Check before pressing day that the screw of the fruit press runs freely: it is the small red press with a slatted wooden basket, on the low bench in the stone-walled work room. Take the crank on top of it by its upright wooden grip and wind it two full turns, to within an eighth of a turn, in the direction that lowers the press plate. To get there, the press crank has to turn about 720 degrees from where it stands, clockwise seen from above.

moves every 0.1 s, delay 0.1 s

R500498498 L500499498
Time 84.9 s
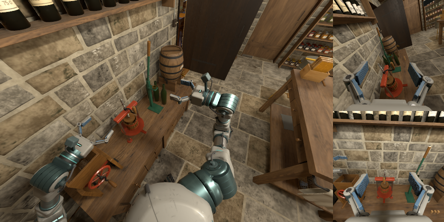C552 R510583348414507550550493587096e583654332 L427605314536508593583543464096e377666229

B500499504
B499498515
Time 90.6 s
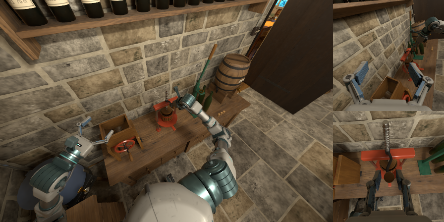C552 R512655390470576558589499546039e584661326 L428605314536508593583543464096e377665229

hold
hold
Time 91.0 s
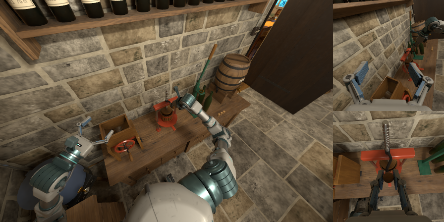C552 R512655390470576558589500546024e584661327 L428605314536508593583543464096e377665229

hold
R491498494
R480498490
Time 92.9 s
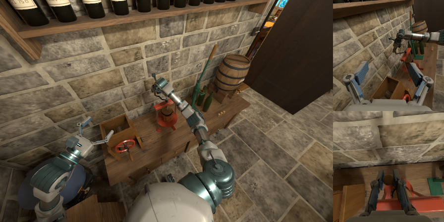C552 R475655429470576558589500546024e545646345 L428605314536508593583543464096e378666230

R544499527
R549498517
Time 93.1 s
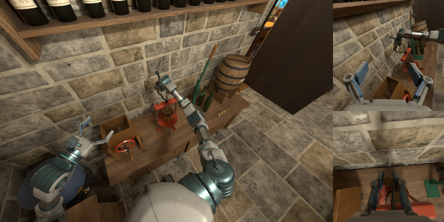C552 R482655436470576558589500545024e546643346 L428605314536508593583543464096e378666229

R552498507e526503498
R553498499
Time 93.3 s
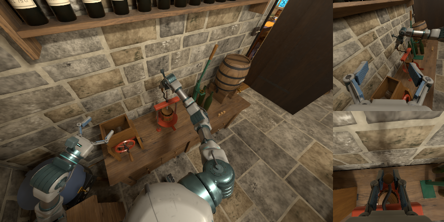C552 R492655440470575559589500545024e551642346 L428605314536508593583543464096e378666228

R552498493
R549497490
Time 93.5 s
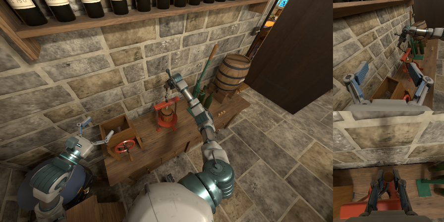C552 R502655439470575559589500545024e557644344 L428605313536508593583543464096e378665228

R548497484
R546497477
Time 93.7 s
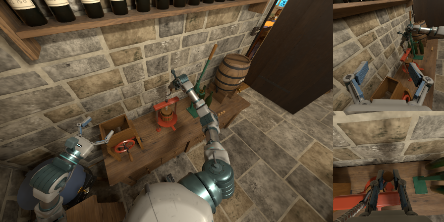C552 R511655438470575559589500545024e565645343 L428605313536508593583544464096e377665229

R539497468
R531497460e541505479
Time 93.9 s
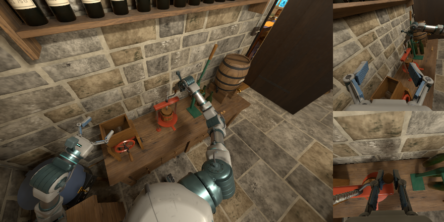C552 R520655432469575559589501546024e575647339 L428605314536508593583543464096e378665229

R520497454e536504479
R510497451
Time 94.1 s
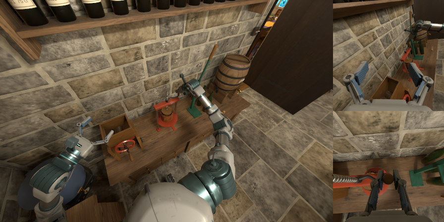C552 R525655424470575560589500545024e584648334 L428605314537508593583543464096e378665229

R500497450
R492497450498498500500
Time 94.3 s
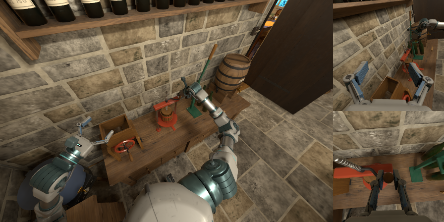C552 R526655413471575560590499544024e591648329 L428605314537508593582543464096e377665229

R484497451
R477497453
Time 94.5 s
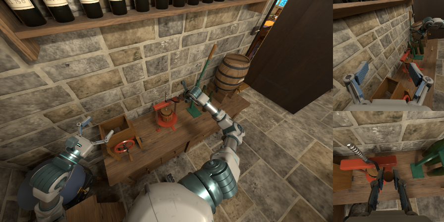C552 R524655404471575559590500544024e595647326 L427605314536508593582544464096e376665229

R468497459
R461497467
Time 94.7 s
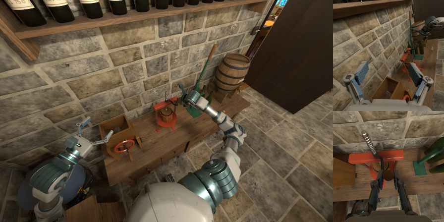C552 R519655395471575559590499544024e597647325 L427605314536508593582544464096e376665228

R455498477
R452498486
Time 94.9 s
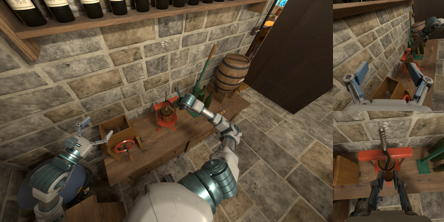C552 R511655389472576559590499544024e593650327 L427605314536508593583544464096e376666229

R451498494
R451498499
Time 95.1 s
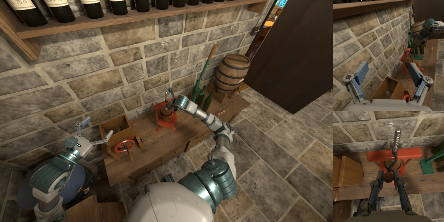C552 R501655387472576559590499544024e584653331 L427605314536508593583544464096e376666229

R452498504
R452498507
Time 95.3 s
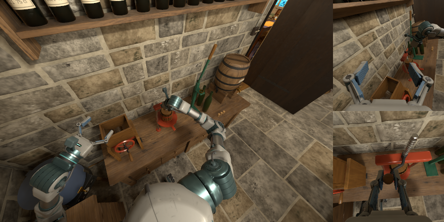C552 R492655388471576558590500545024e575655335 L427605314536508593583543464096e377665229

R455498515
R457499523
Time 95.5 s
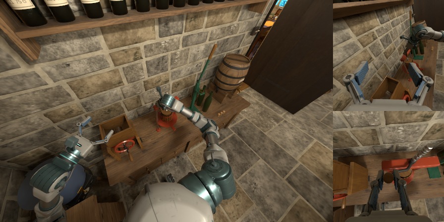C552 R482655391472576559590499544024e565656338 L427605314536508593583543464096e376665229

R465499532
R474499538
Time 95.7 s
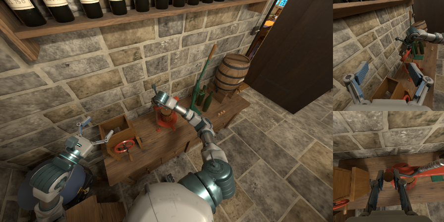C552 R475655398472576559590499544024e556655340 L427605314536508593582544464096e376665229

R485499542
R494498544
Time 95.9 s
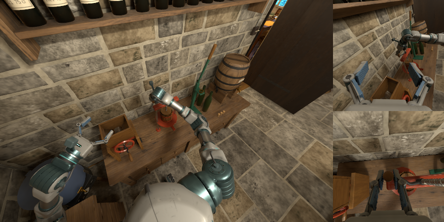C552 R471655407472576558590499544024e550652342 L427605314536508593583544464096e376665229

R503498545
R510498545
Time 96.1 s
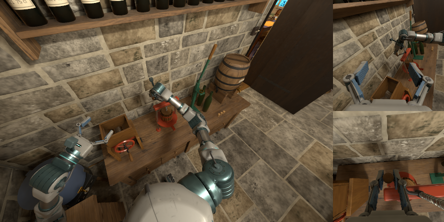C552 R471655416471576557589500545024e547649344 L427605314536508593583543464096e377665229

R519498544
R527498540502500500500
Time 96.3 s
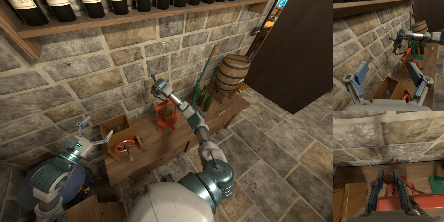C552 R473655426470576557589501546024e546646345 L428605314536508593583543464096e377665229

R537498533
R544498524e514496501
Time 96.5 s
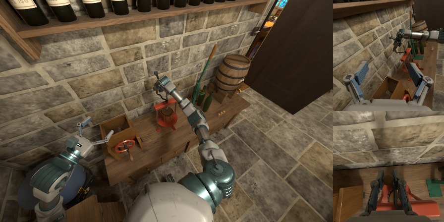C552 R479655434470576558589501545024e546643346 L428605314536508593583543464096e378665229

R549498514
R552498505
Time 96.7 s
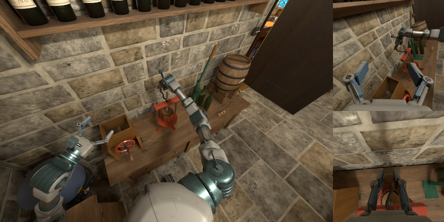C552 R488655439470575558589501545024e550642346 L428605314536508593583543464096e378665229

R552498498
R552497493
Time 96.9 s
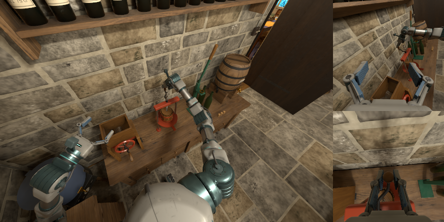C552 R498655440470575559589500545024e556643345 L428605313536508593583543464096e378665228

R550497488
R548497483
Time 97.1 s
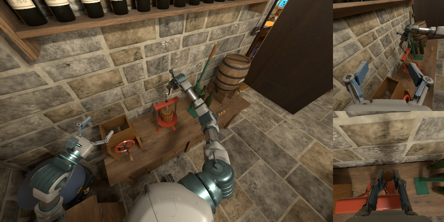C552 R508655439470575559589500545024e563643344 L428605313536508593583543464096e377665229

R544497474
R538497466
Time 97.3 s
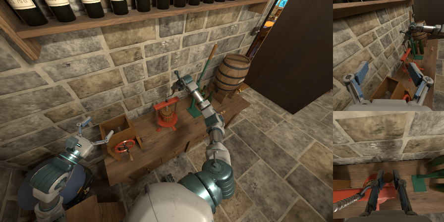C552 R517655435469575558589501546024e572645341 L428605314536508593583543464096e377665229

R528497458e541504478
R518497453
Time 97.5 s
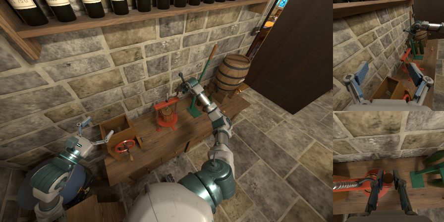C552 R523655427469575559589501545024e583646336 L428605314537508593583543464096e378665229

R507497450
R498497449
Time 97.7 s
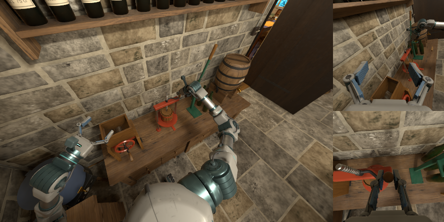C552 R526655417471575560590500544024e591646331 L428605314537508593582543464096e377665229

R489497450
R481497451
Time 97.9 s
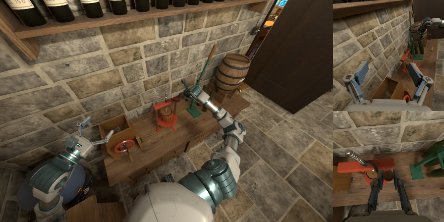C552 R525655407471575560590500544024e596645327 L427605314536508593582544464096e376665229

R474497456
R470497462499497500500
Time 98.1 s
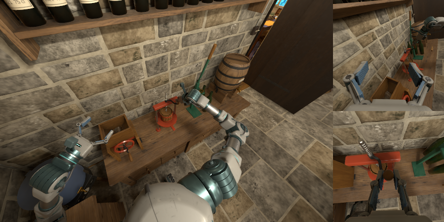C552 R521655398471575560590499544024e598644325 L427605314536508593582544464096e375665228

R470497473
R475497483
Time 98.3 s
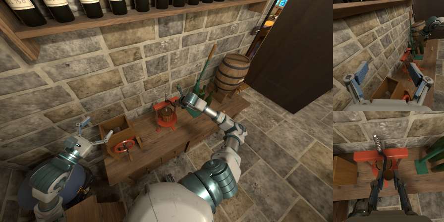C552 R515655391471575559590499544024e597645325 L427605314536508593583543464096e376665228

R485497491
hold
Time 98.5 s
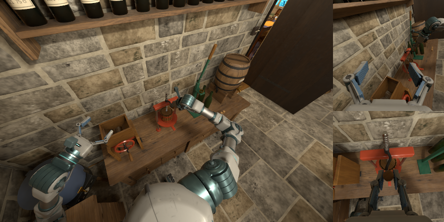C552 R511655389471575559590500545024e594648327 L427605314536508593583543464096e376665229

R498497497
hold
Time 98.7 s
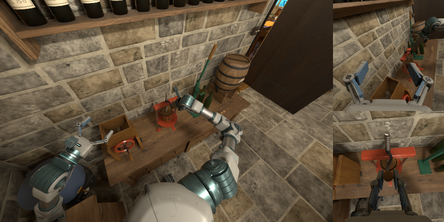C552 R511655389471575559589500545024e593648328 L427605314536508593583543464096e376665229

R498497498500499500519
hold
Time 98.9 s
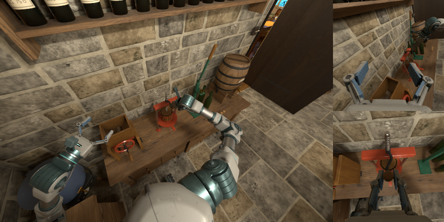C552 R511655389471575559589500545024e593648328 L427605314536508593583543464096e376665229

hold
hold
